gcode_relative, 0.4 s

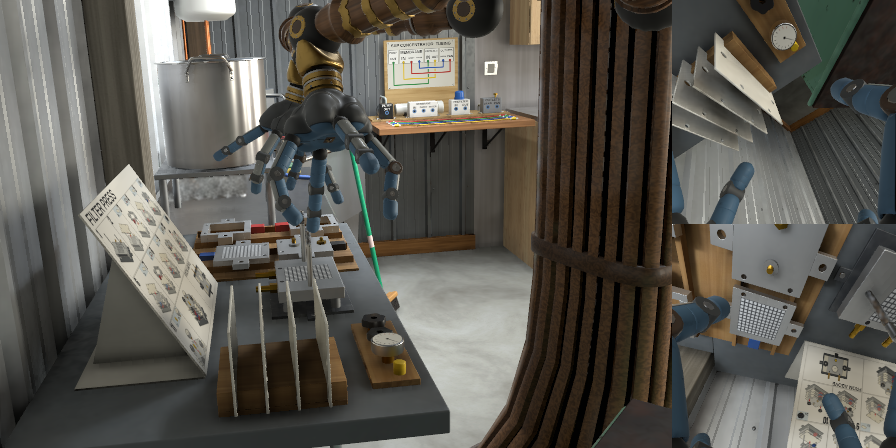R 592 -274 190, 32 -10 -94, 73 67 17, 147, tips 0 -84 179, 146 0 157, 0 82 179, -146 0 158. L 695 227 245, 14 46 -88, -98 17 -7, 122, tips 0 76 179, 146 0 157, 0 -65 179, -146 0 157. Base. Camera 1141 1104 484, -43 -86 -25, -89 46 -4

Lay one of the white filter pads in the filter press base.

T1 G91 G1 X-58.8 Y-71.0 Z-31.7 A2.2 B8.8 C4.4 S150.4
T1 M100 (thumb) 0.0 -5.9 -1.3
T1 M100 (index) 2.3 0.0 -2.2
T1 M100 (middle) 0.0 13.6 -1.2
T1 M100 (ring) -2.5 0.0 -2.4
T2 G91 G1 X20.3 Y-48.3 Z-66.1 A9.6 B2.2 C-8.9 S89.5
T2 M100 (thumb) 0.0 -13.1 0.0
T2 M100 (middle) 0.0 14.9 0.1
